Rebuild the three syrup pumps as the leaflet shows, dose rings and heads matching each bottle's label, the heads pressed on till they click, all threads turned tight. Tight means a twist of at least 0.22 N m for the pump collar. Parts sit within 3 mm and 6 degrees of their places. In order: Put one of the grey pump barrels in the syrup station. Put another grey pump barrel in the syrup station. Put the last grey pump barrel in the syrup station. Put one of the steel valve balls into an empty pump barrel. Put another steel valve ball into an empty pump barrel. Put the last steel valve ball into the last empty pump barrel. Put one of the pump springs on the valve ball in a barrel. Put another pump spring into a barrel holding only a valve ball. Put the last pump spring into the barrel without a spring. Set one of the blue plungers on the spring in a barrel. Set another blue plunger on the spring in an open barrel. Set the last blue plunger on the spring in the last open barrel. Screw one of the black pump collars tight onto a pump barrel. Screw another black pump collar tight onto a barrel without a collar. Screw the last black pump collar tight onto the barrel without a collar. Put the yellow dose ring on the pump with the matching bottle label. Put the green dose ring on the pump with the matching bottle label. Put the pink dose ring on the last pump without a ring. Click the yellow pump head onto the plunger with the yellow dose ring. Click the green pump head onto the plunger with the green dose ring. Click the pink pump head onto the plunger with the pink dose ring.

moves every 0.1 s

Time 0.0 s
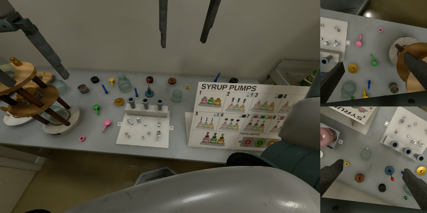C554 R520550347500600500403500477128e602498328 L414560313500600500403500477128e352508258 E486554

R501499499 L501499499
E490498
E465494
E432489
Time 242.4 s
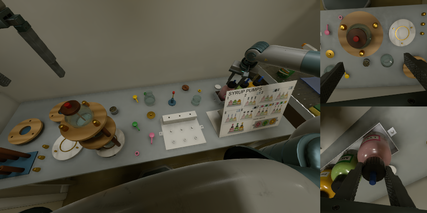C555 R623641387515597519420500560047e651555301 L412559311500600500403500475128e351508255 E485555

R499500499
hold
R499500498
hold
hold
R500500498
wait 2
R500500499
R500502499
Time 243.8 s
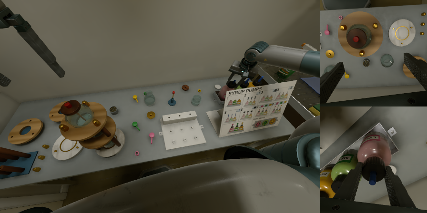C555 R623641388515597519420501560047e651555301 L412559311500600500403500475128e351508255 E485555

R500502498
R500500498
hold
R499500499
R499500498
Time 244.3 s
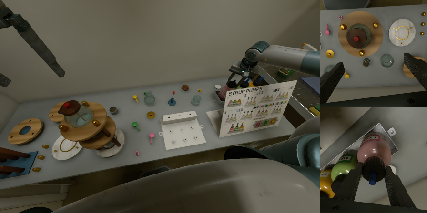C555 R623641387515597519420500560047e651555300 L412559311500600500403500475128e351508255 E485555

hold
hold
R500500498
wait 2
R500500499
hold
R500502499
R499504499
hold
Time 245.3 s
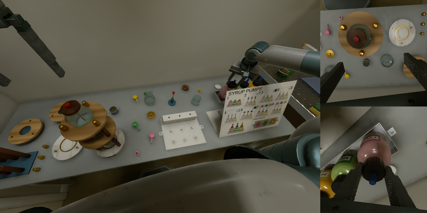C555 R623641387515597519420500560047e651555301 L412559311500600500403500475128e351508255 E485555

hold
hold
R500502498
R500500498
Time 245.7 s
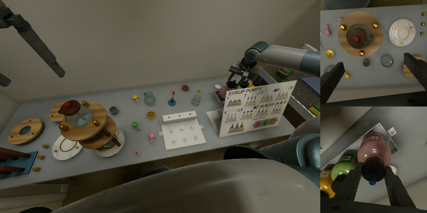C555 R623641387515597519420501560047e651555301 L412559311500600500403500475128e351508255 E485555

R499500498
hold
hold
R499500497
R500500498
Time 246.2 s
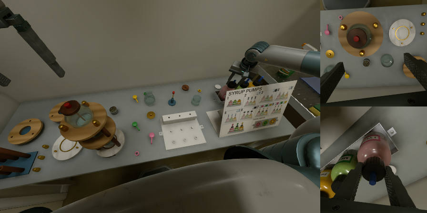C555 R623641387515597519420500560047e651555300 L412559311500600500403500475128e350508255 E485555

hold
hold
R500498500
hold
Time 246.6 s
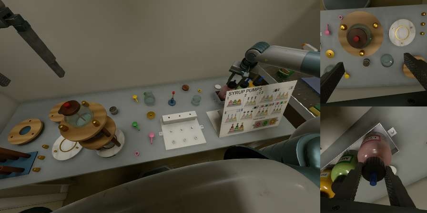C556 R623641387514597519420500560047e651556300 L412559311500600500403500475128e350508255 E485555

R498498500
R498501499
R499503499
hold
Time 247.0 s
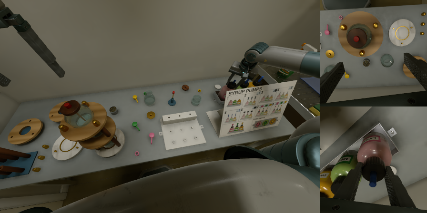C555 R623642387514597520420500560047e651556301 L412559311500600500403500475128e350508255 E485555

hold
hold
R499500499500501500515
hold
hold
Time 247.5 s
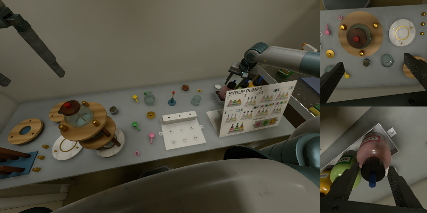C556 R622642387515597519420500560062e651556301 L412559311500600500403500475128e350508255 E485555

R500499498
R500499498499500501500
R500498497494500504500
R499498497489500508500e492496515
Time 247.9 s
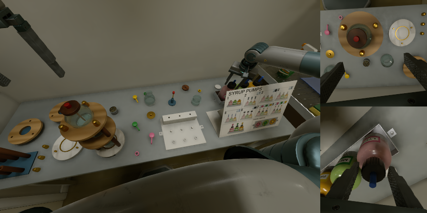C555 R623643387513598517420500560062e651556301 L412559311500600500403500475128e350508255 E485555

R498497497485500511500
R497497498486500511500
R497497498490500508500
hold
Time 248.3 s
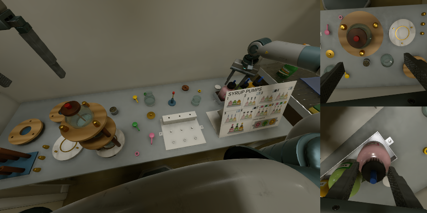C556 R622643386501600502420500560062e648555306 L412560311500600500403500475128e350508254 E485555

hold
hold
hold
hold
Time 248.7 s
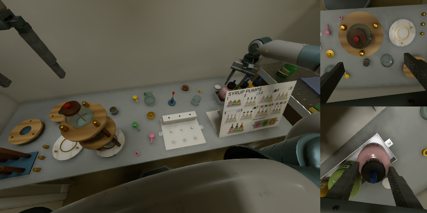C555 R622643386500600500420500560062e647555307 L412560311500600500403500475128e350508255 E485555

R500499499500477500500
R500499499500454500500
R500498499500438500500
R499498499500437500500e499499503
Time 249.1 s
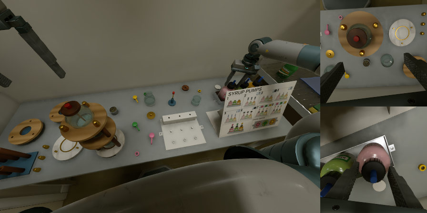C556 R622643386500600500403500523062e647556307 L412560311500600500403500475128e350508254 E485555

R499499498500454500500
R499499499500475500500
hold
hold
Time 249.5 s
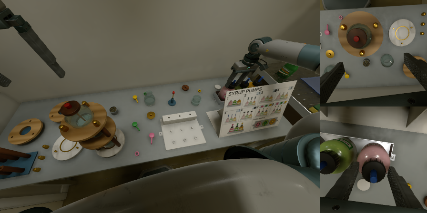C556 R622642386500600500401500484062e647555307 L412560311500600500403500475128e350508254 E485555

hold
hold
R500498498501500500479
hold
hold
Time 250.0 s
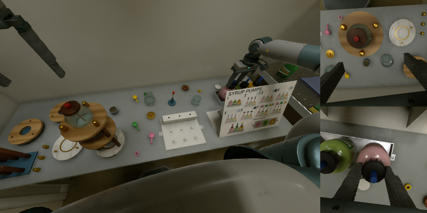C556 R622642386500600500402500483047e648555306 L412560311500600500403500475128e350508254 E485555

hold
R499498499500513500500
R499499499500535500493
R499499499500554500504
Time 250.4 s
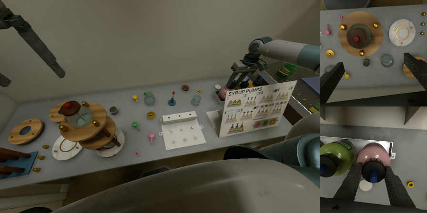C556 R622642386500600500400500497047e647555307 L412560311500600500403500475128e350508254 E485555

R499499498500565500500
R499499498500569500500e498498503 Le501501502
R499499498500570500500
R499499498500570500500
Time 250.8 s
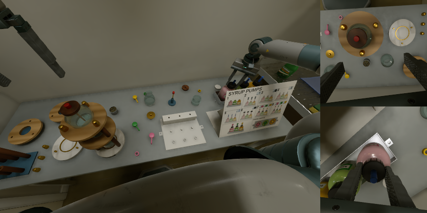C556 R622642386500600500421500561047e647555307 L412560311500600500403500475128e350508254 E485555

R499499499500570500500
R499499499500570500500
R499499499500571500500e499498505
R499499499500571500500
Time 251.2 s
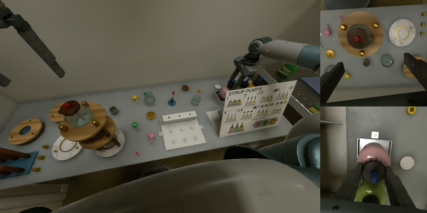C555 R622642386500600500501500600047e647555307 L412559311500600500403500475128e350508255 E485555

R499499499500571500500
R499499499500570500500
R499499500500570501500
R499499500500570501500
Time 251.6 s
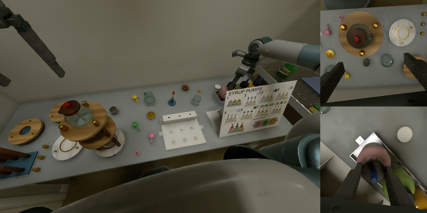C555 R622642386500600500575500567047e647555307 L412559311500600500403500475128e350508255 E485555

R499499500500571500500e499498504
R499499500500571500500
R499499500500570500500
R499499500501570500500
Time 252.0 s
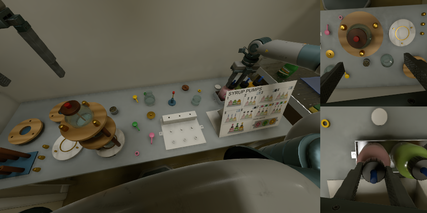C555 R622643386500600500599500490047e647555307 L412559311500600500403500475128e350508255 E485555

R499499500501570500500
R500499500501571500500e499499502
R500499500501571500500
R500499500501571500500
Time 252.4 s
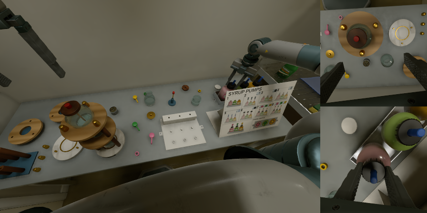C555 R622643386500600500560500420047e647555307 L412560311500600500403500475128e350508255 E485555

R500499500501570500500
R500499500501570500500
R500499500501570500500e499498502 Le501500502
R500499500500571500500
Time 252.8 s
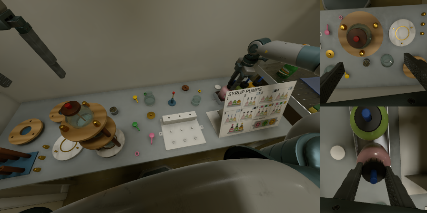C556 R622644386500600500482500402047e647556307 L412560311500600500403500475128e350508255 E485555

R500499499500571500500
R500499499500558500500
R500499499500536500500
hold
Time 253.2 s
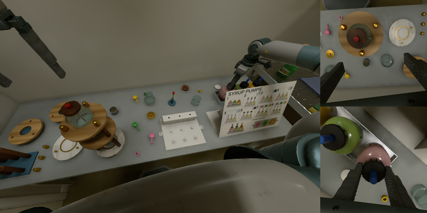C556 R622644386499600500423500436047e647555307 L412560311500600500403500475128e350508255 E485555

hold
hold
hold
R500498499500500499515
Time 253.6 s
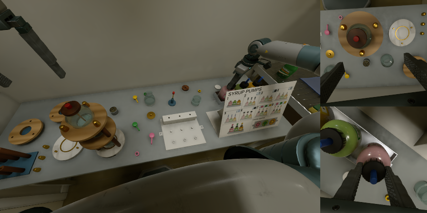C556 R622644386499600500421500439047e647555307 L412560311500600500403500475128e350508255 E485555

hold
hold
hold
R499499499501496500500
R499499499501477500500
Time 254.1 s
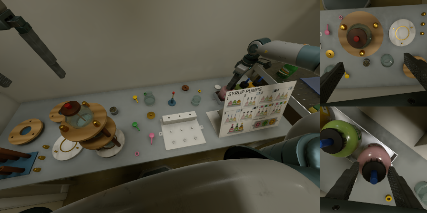C556 R622644386500600500421500439062e647555307 L412560311500600500403500475128e350508254 E485555

R499499498500455500500
R499498498500439500500e499499503
R500499498500433500500
R500498499500431500500
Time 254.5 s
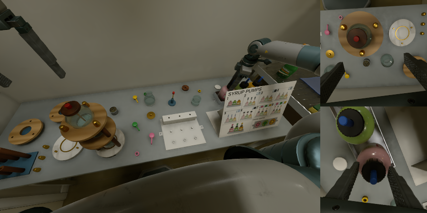C556 R622644386500600500470500405062e647555307 L412560311500600500403500475128e350508254 E485555

R500498499500430500500
R499498499500430500500
R499499499500430500500e499499503
R499499499500430500500
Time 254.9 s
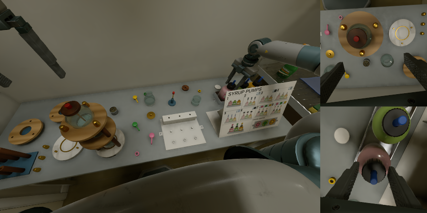C556 R622644386500600500550500413062e647556307 L412560311500600500403500475128e350508254 E485555

R499499499501429500500
R499498499501429500500
R500499498500430500500e499499502
R500498499500430500500
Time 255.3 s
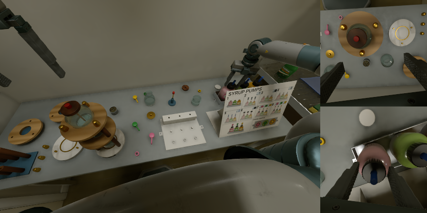C556 R622643386500600500598500478062e647555307 L412560311500600500403500475128e350508254 E485555

R499498499500430500500
R499498499500430500500
R499499499500430500500
R500499498500430500500e499499503
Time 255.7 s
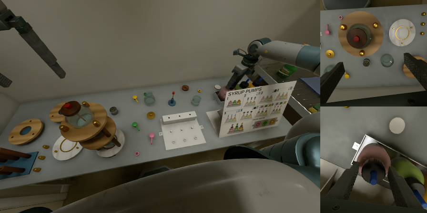C556 R622644386500600500582500557062e647556307 L412560311500600500403500475128e350508254 E485555

R500499499501430500500
R499498499501430500500
R499498499500430500500
R499498499500430500500
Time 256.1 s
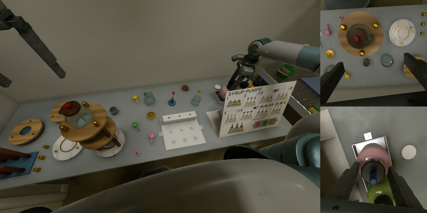C556 R622644386500600500514500599062e647556307 L412560311500600500403500475128e350508254 E485555

R500499499500429500500e498499503 Le501500502
R500499499500429500500
R500499498500430500500
R499498498500430499500
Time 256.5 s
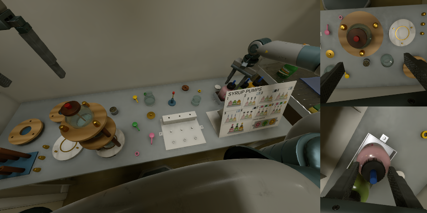C556 R622644386500600500436500577062e647556307 L412560311500600500403500475128e350508254 E485555

R499498498500430499500
R499498499500430500500
R499499499500434500500e499499503
R500499499500453500500
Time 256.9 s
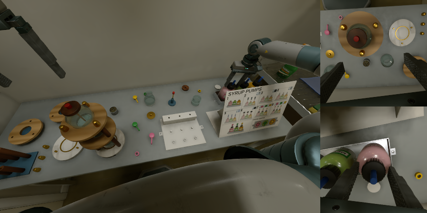C556 R622644386500600500401500516062e647556307 L412560311500600500403500475128e350508254 E485555

R499498499500474500500
R499498499
hold
hold
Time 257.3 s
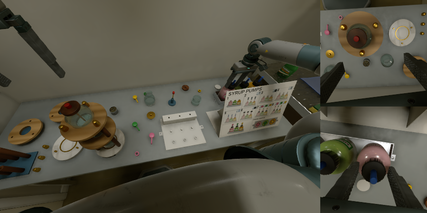C556 R622643386500600500401500483062e647555307 L412560311500600500403500475128e350507254 E485555

hold
R500499499501501500479
hold
hold
hold
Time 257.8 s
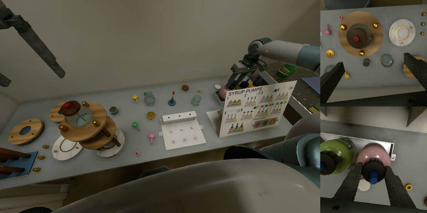C556 R622643386500600500401500484047e647555307 L412560311500600500403500475128e350507254 E485555

R499498498500512500500
R499499498500534500493
R499499498500554500504
R499499498500565500500
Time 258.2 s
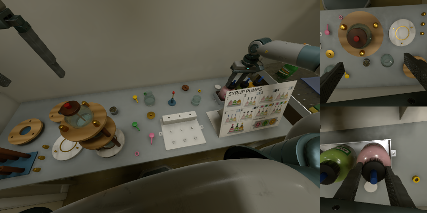C556 R622643386500600500401500515047e647556307 L412560311500600500403500475128e350507254 E485555

R499499498500569500500e498498503 Le501501502
R499499498500570500500
R499499498500570500500
R499499499500570500500
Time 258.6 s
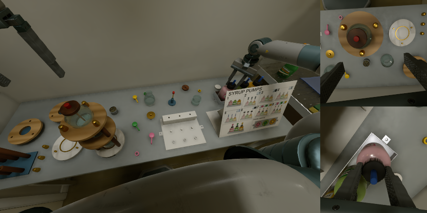C556 R622643386500600500443500582047e647555307 L412559311500600500403500475128e350507254 E485555

R499499499500571500500
R499499499500571500500e499498504
R499499499500571500500
R499499499500570500500
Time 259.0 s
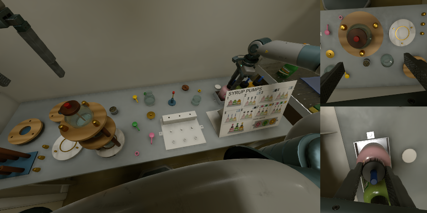C555 R622643386500600500513500599047e647555307 L412559311500600500403500475128e350507254 E485555

R499499499500570500500
R499499500500570501500
R499499500500570501500
R499499500500570500500e499498503
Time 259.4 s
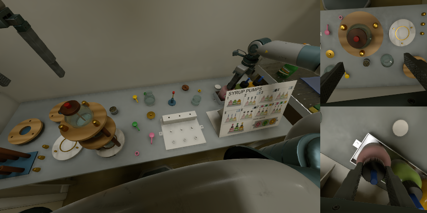C555 R622643386500600500587500549047e647555307 L412559311500600500403500475128e350507255 E485555

R499499500500571500500
R499499500501571500500
R499499500501571500500
R499499500501570500500
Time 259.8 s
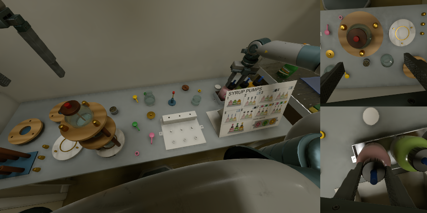C555 R622644386500600500595500469047e647555307 L412559311500600500403500475128e350507255 E485555

R500499500501570500500e499499503
R500499500501570500500
R500499500501571500500
R500499500501571500500
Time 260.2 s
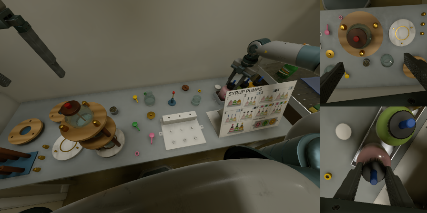C555 R622644386500600499542499409047e647555307 L412560311500600500403500475128e351507255 E485555

R500499500501571500500e499498502 Le501501502
R500499500501570500500
R500499500501570500500
R500499499501570500500
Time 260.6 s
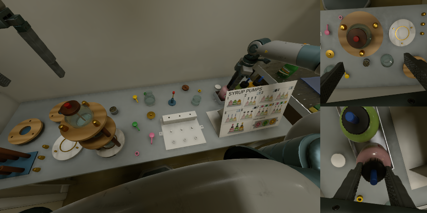C556 R622644386500600499461499408047e647555307 L412559311500600500403500475128e351507254 E485555

R500499499501558499500
R500499499501536499500
hold
R500498499500505499500
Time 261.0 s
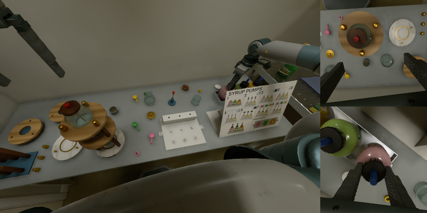C556 R622644386499600500421499439047e647555307 L412559311500600500403500475128e350507254 E485555

hold
hold
R500498499500500499515
hold
